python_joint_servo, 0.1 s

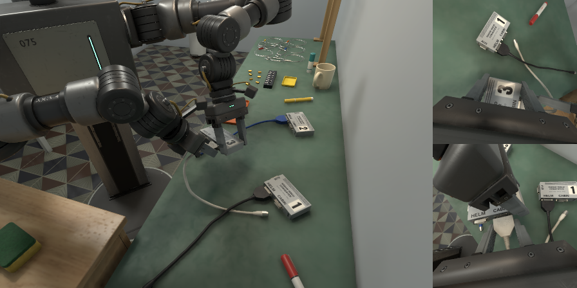R joints 85 -16 -81 69 -62 4 -111, 451 267 119, -13 59 -79, 97 24 3, 39. L joints 108 59 -107 137 -73 -23 2, 475 337 119, 48 -4 -87, 24 -96 17, 65. Torso joints 604. Camera 904 91 554, -69 31 -66, 44 90 -4
right.servo_j([1.480, -0.274, -1.419, 1.196, -1.084, 0.067, -1.946])
right.gripper.move(0.039)
left.servo_j([1.878, 1.035, -1.867, 2.398, -1.282, -0.399, 0.038])
left.gripper.move(0.065)
torso.move(0.604)

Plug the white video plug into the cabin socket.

right.servo_j([1.480, -0.271, -1.421, 1.196, -1.085, 0.070, -1.949])
right.gripper.move(0.000)
left.servo_j([1.901, 1.035, -1.905, 2.398, -1.260, -0.402, 0.015])
left.gripper.move(0.055)
torso.move(0.605)
